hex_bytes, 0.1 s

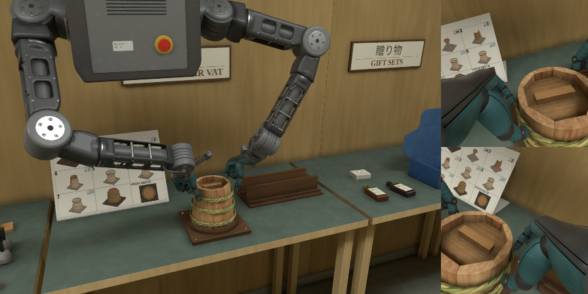R 33 552 1156, -25 96 -13, -50 -1 87, 32, tips 15 14 124, 15 79 125, 7 44 74, -10 40 66. L -97 550 1081, 29 94 17, 50 0 -86, 32, tips 16 -15 125, 15 -79 126, 6 -44 74, -10 -40 66. Base. Camera 692, 0 33 94, 100 1 0

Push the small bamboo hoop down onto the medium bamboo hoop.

7C57FA7EF800800800B328008008008008008008008008008008008007C68027F0800800800B89800800800800800800800800800800800800800800800
